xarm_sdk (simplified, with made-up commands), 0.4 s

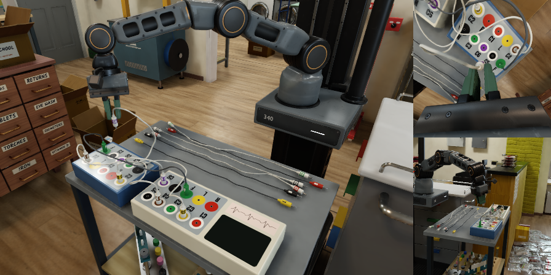R 611 -309 1029, 16 21 -96, 78 -62 0, 11. Base. Camera 1004 283 1372, -69 -50 -53, -59 81 1
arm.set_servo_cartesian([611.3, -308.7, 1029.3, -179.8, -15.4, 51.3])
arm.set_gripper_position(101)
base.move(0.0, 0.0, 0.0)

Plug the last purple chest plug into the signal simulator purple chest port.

arm.set_servo_cartesian([614.3, -306.1, 958.3, -179.6, -27.7, 49.1])
arm.set_gripper_position(66)
